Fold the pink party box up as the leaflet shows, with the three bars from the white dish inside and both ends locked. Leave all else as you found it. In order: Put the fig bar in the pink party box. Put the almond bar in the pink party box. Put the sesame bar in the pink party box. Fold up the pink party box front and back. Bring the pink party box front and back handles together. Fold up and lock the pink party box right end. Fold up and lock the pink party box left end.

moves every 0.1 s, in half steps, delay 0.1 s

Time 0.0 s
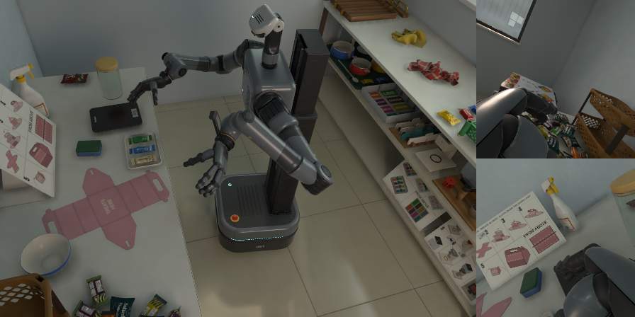C547 R416770581482539410404512524096t517487622i529606624m506607625r482607621e502785681 L483727442420540456457513590096t517513622i529394624m506393625r482393621e586753465

hold
R500496500 L500496500
R500488500e500488500 L500488500e500488500
R500476500e500476500 L500476500e500476500
R500466500e500464500 L500466500e501464501
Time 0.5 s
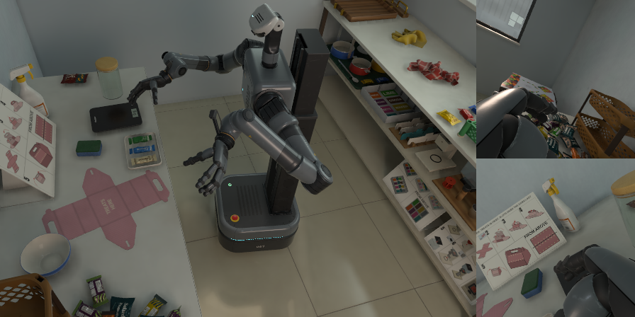C547 R416768581482539410404512524096t517487622i529606624m506607625r482607621e502784681 L482725442420540456457513590096t517513622i529394624m506393625r482393621e586752465

R501456501e500458500 L501456501e499458499
R500448500e497454500 L500448500e497454497
R500450500e497454500 L500450500e497454497
R500452500e497454500 L500452500e499456499
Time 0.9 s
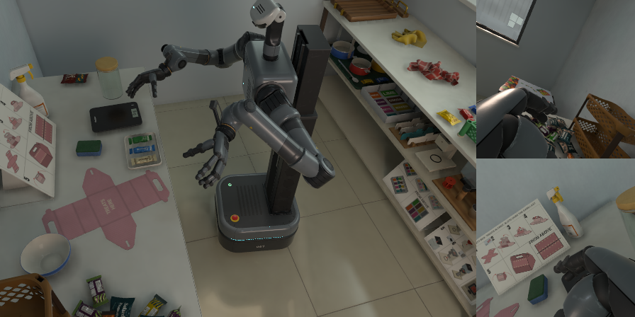C547 R416758581482539410404512524096t517487622i529606624m506607625r482607621e502775681 L483715442420540456457513590096t517513622i529394624m506393625r482393621e586743464

R500456500e500456500 L500456500e500458500
R500456500e500456500 L500456500e500456500
R500458500e500456500 L500458500e501456501
R500458500e500458500 L501458501e501456501
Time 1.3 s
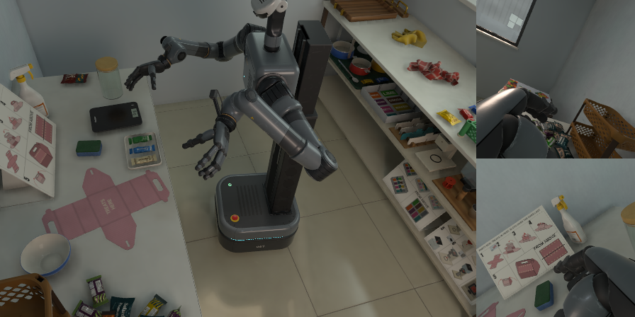C547 R416749581482539410404512524096t517487622i529606624m506607625r482607621e501766681 L483705442420540456457513590096t517513622i529394624m506393625r482393621e585734464

R500456500e500458500 L501458501e500458500
R500456500e500458500 L500456500e500458500
R500458500e501458501 L500458500e500458500
R500460500e501458501 L500460500e500458500
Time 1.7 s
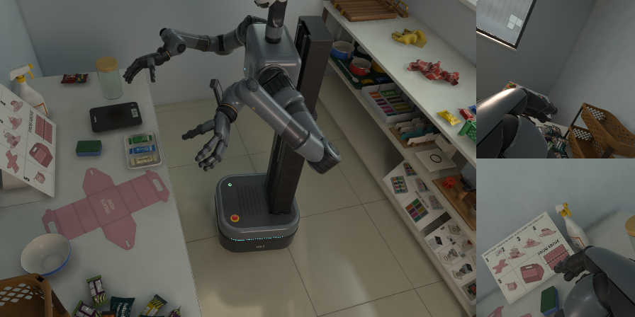C547 R416739581482539410404512524096t517487622i529606624m506607625r482607621e501756681 L483696442420540456457513590096t517513622i529394624m506393625r482393621e585724464

R501460501e501458501 L500458500e500458500
R501458501e500458500 L500458500e500458500
R500460500e501460499 L500460500e501460501
R500458500e501458499 L500460500e501458501
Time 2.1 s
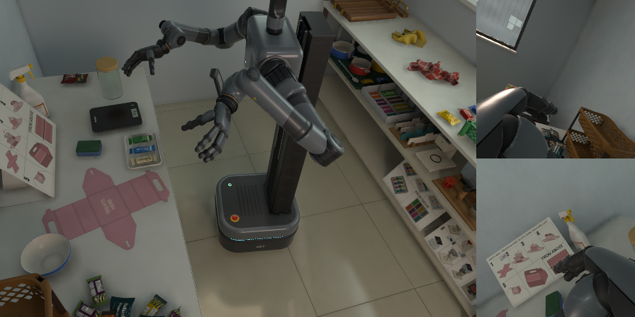C547 R416730581482540410404512524096t517487622i529606624m506607625r482607621e501747681 L483687442420540456457513590096t517513622i529394624m506393625r482393621e585715464

R500462500e503458500 L500462500e503458503
R500470500e506460500 L500470500e507462504
R500482500e504476499 L500480500e506476503
Re500490500
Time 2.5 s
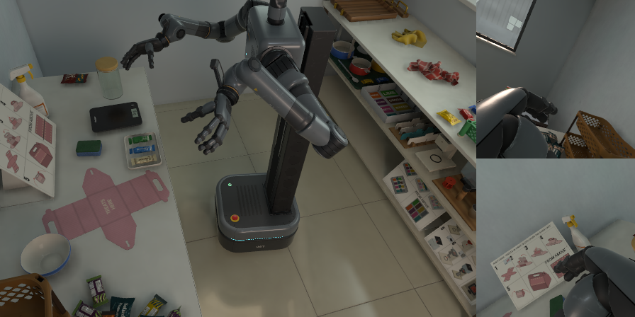C547 R416723581482539410404512524096t517487622i529606624m506607625r482607621e502739681 L483680442420540456457512590096t517513622i529394624m506393625r482393621e586707465

L500498500
hold
hold
hold
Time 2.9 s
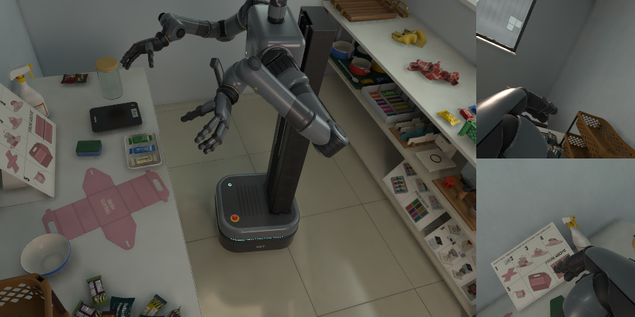C547 R416723581482539410404512524096t517487622i529606624m506607625r482607621e502737681 L483680442420540456457513590096t517513622i529394624m506393625r482393621e586706465

hold
B500500505
B500500512
B500500522
B500500531
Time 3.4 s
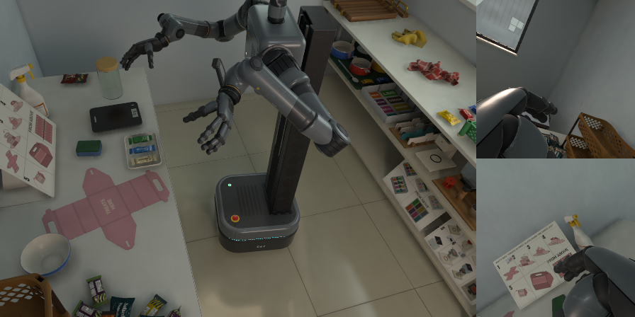C547 R416723578484539409403512522096t517487622i529606624m506607625r482607621e501737680 L485680441421540454455513589096t517513622i529394624m506393625r482393621e588706465

R502498496 L503500497 B500500539
B500500545
B500500552
R500500500 L503498500 B500500558
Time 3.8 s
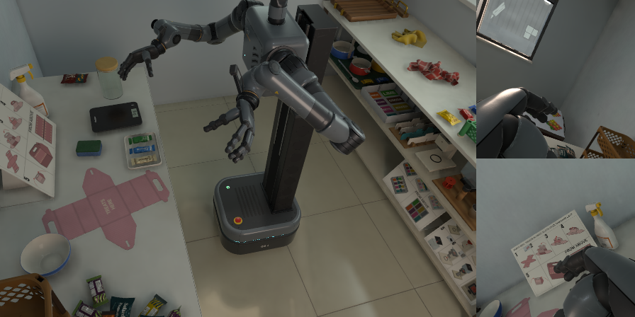C547 R418723561495539408401512510096t517487622i529606623m506607625r482607621e491737673 L503680432427540445445513583096t517513622i529394624m506393625r482393621e600706469

B500500564
R501500499 B500500570
B500500574
B500500578
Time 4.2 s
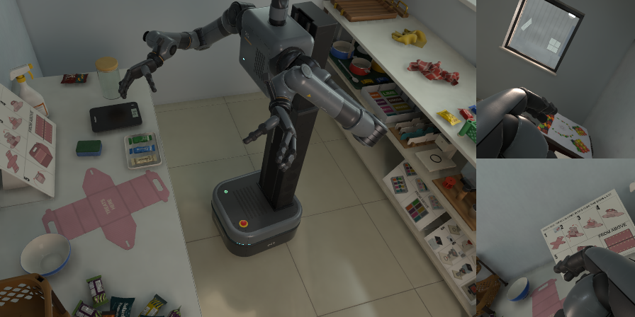C547 R425723534513539409401512491096t517487622i529606623m506607625r482607621e475737659 L534679424439540432430513571096t517513622i529394624m506393625r482393621e621706479

B500500581
L501500501 B500500583
B500500584
B500500585
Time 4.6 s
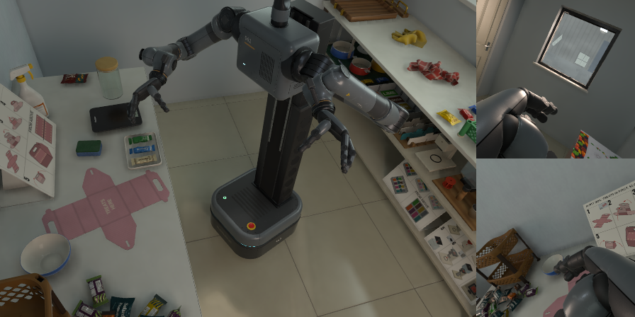C547 R441723503534539415406512468096t517487622i529606623m506607625r482607621e460737637 L573680423457540419415513552096t517513622i529394624m506393625r482393621e644706496

B500500585
B500500584
B500500582
B500500579
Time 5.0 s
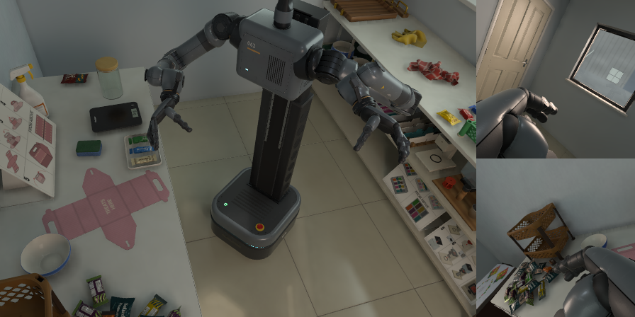C547 R465723476554539426417512445096t517487622i529606623m506607625r482607621e450737610 L612680431478540411405513529096t517513622i529394624m506393625r482393621e663706520

B500500575
B500500570
B500500565
B500500559
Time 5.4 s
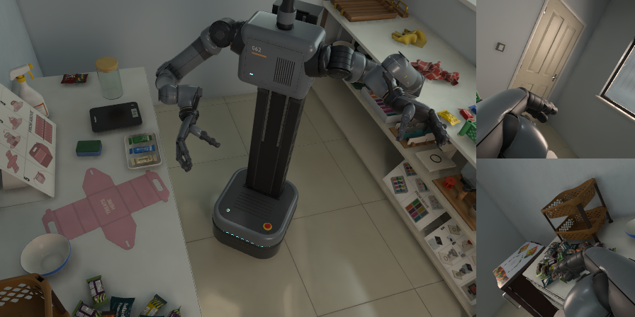C547 R488723460568539438429512430096t517487622i529606623m506607625r482607621e447737585 L641680444495540409401512511096t517513622i529394623m506393625r482393621e675706545

B500500552
L499500499 B500500544
B500500537
R497500500 B500500530
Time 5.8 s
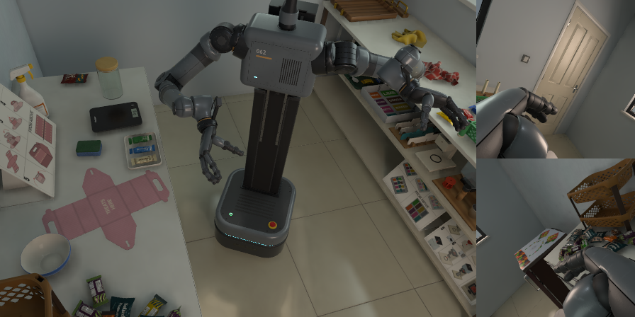C547 R510723449577540450442512419096t517487622i529606623m506607625r482607621e448737567 L664680460511540409401512493096t517513622i529394623m506393625r482393621e680706563

L497498500 B500500522
R496500501 B500500514
L496500498
B506500500
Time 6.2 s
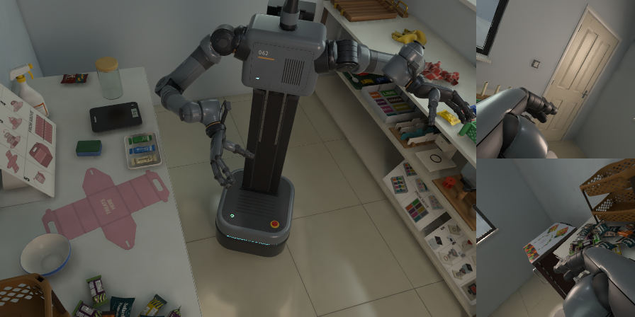C547 R518723446580540455447512416096t517487622i529606623m506607625r482607621e450737559 L671680466517540410402512487096t517513622i529394623m506393625r482393621e681706572

B516500499
R499502496 L500500494 B527500499
B537500500
B547500500
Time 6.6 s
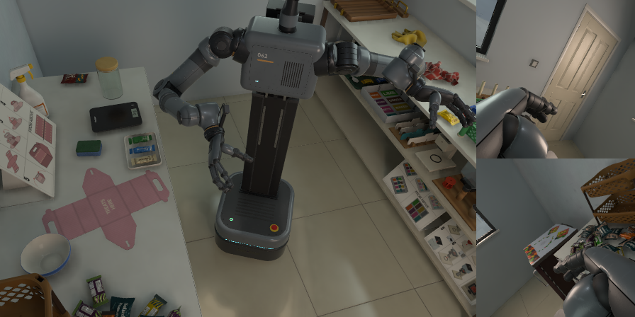C547 R516722440580539455447511416096t517487622i529606623m506607625r482607621e448737553 L669679459517540410402512487096t517513622i529394623m506393625r482393621e680706566

B555500500
B561500500
B564500500
B567500499
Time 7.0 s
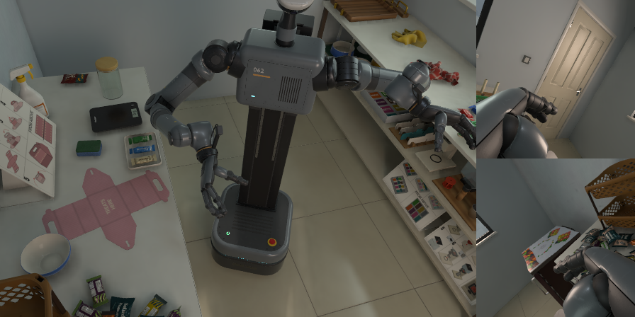C547 R512723419580539455447511416096t517487622i529606623m506607625r482607621e444737531 L665679438517540410402512487096t517513622i529394623m506393625r482393621e676706543

B567500499
B566500500
B562500500
B556500500
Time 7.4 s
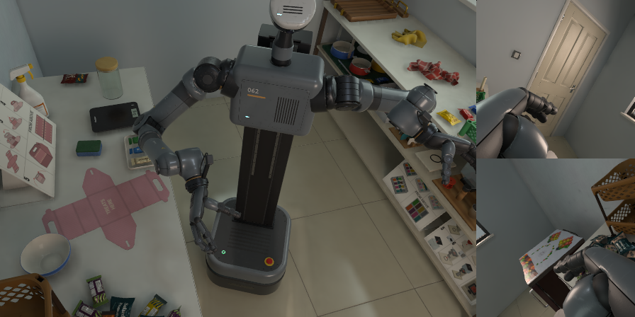C547 R506723390580539455447512416096t517487622i529606623m506607625r482607621e438737503 L659680409517540410402513488096t517513622i529394623m506393625r482393621e670706515

B548500500
B539500500
B530500500
B519500500
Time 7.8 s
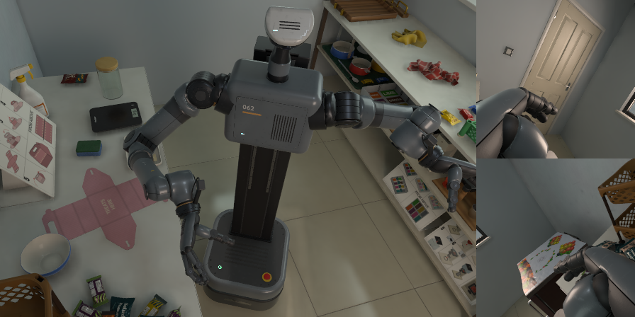C547 R502723369580540455447512416096t517487622i529606623m506607625r482607621e434737482 L655680388517540410402513488096t517513622i529394623m506393625r482393621e666706494

B508500499
B501500493
B499500482
B499500467
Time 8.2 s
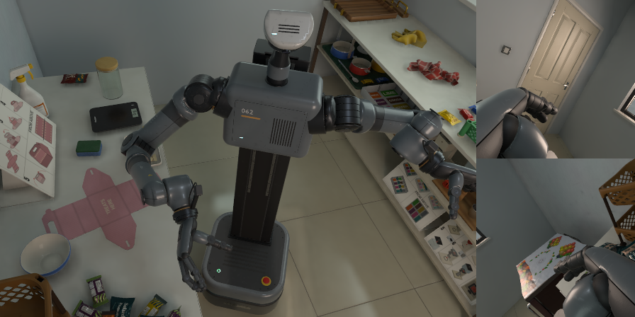C547 R500723365580540454446512417096t517487622i529606624m506607625r482607621e433737478 L653680383516540410401512489096t517513622i529394623m506393625r482393621e665706489

R496502498 L496500496 B500500454
L493500493 B500500444
R494500500 L494500497 B500500436
B500500429
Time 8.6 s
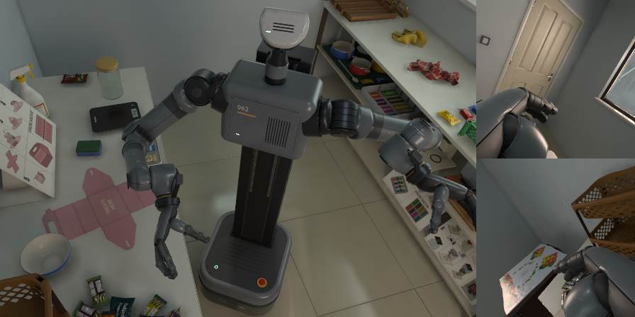C547 R481723373572540443435512425096t517487622i529606623m506607625r482607621e431737492 L635680368503540409401513503096t517513622i529394623m506393625r482393621e663705474

L500498503 B500500425
B500500423
L499500499 B500500423
B500500425
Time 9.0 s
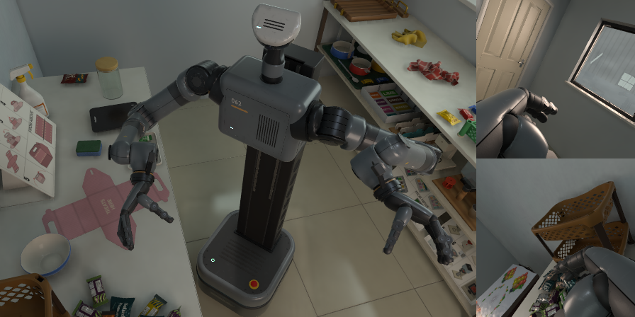C547 R454723390558539429420512441096t517487622i529606624m506607625r482607621e432737517 L603680352482540410404513524096t517513622i529394623m506393625r482393621e654705449

B500500431
B500500439
B500500448
R501500499 L503500500 B500500459
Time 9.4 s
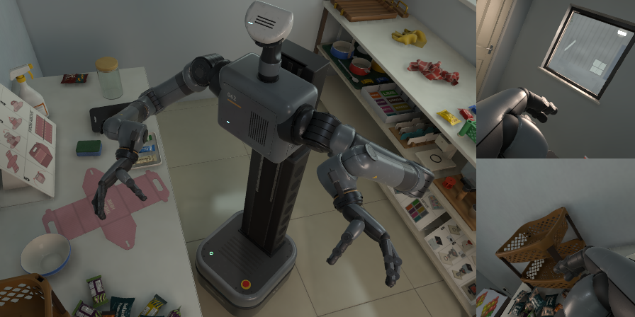C547 R433723410543539419410512458096t517487622i529606623m506607625r482607621e437737540 L572680343465540415411513543096t517513622i529394623m506393625r482393621e640705427

B500500472
R503500497 L503500500 B500500486
L506500500
hold
